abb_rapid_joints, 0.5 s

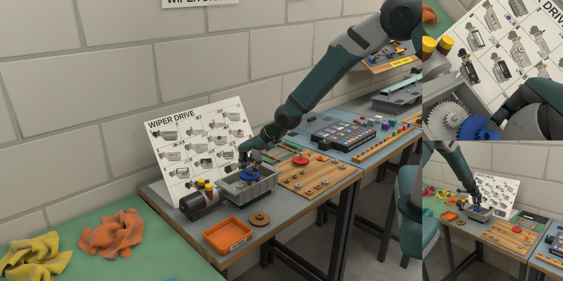R joints -76 43 101 -1 0, 198 599 956, 0 1 -100, 25 97 1, 6, tips 15 33 124, 15 62 125, 7 45 63. Torso joints 721. Base. Camera -648 315 1472, 82 40 -41, 43 -90 -4
MoveAbsJ [-75.6,43.0,100.7,-1.3,0.1], vmax, fine, tool0;
g_MoveTo 5.5;
Set_thumb [15.2,32.7,124.2];
Set_index [15.3,61.7,125.4];
Set_middle [6.9,44.7,63.1];
Set_torso [720.9];
Set_base [0.0,0.0,0.0];

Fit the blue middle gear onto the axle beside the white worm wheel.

MoveAbsJ [-75.7,44.3,100.5,-2.3,0.2], vmax, fine, tool0;
g_MoveTo 0.0;
Set_thumb [17.1,48.5,119.1];
Set_index [17.5,46.9,120.4];
Set_middle [6.8,44.8,63.1];
Set_base [0.2,0.0,0.0];
